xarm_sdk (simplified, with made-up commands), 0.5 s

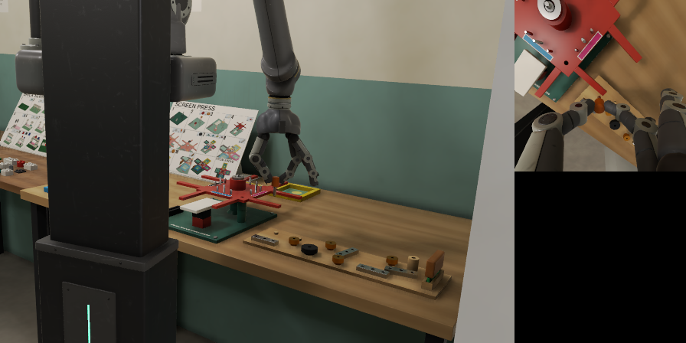R 393 -168 961, 1 -1 -100, 43 -90 1, 13, tips 0 -21 175, 30 108 170, 0 15 178, -30 94 176. Base. Camera -848 -532 1267, 92 31 -22, 33 -94 5
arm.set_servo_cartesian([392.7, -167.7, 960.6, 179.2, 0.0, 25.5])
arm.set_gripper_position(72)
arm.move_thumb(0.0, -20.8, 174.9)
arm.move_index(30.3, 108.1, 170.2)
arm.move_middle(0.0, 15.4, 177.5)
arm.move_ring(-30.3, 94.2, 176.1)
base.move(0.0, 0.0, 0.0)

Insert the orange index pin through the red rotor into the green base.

arm.set_servo_cartesian([420.0, -72.4, 954.1, 179.5, 0.0, 25.5])
arm.set_gripper_position(0)
arm.move_thumb(0.0, -4.4, 168.2)
arm.move_index(30.3, 108.3, 170.3)
arm.move_middle(0.0, -9.3, 165.7)
arm.move_ring(-30.3, 94.3, 176.0)
